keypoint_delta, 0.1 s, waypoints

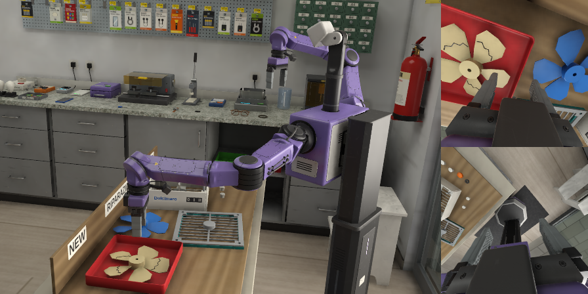R 268 336 2001, 0 100 0, 66 0 75, 94. L -228 696 1282, 0 100 0, 2 0 100, 65. Base. Camera 787, 1 31 95, 100 -5 0

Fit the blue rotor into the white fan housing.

R501500499499499501499499501 L493501587499500500499500500 B500500500
